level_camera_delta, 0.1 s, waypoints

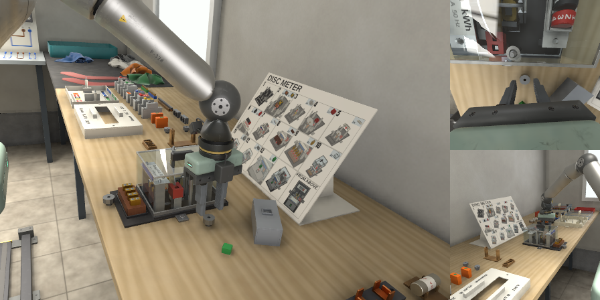R 6 366 579, 0 100 0, 80 0 59, 36. Base. Camera 414, 4 38 92, 99 -10 0

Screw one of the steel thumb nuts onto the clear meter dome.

R499526500500501500500 B500500500
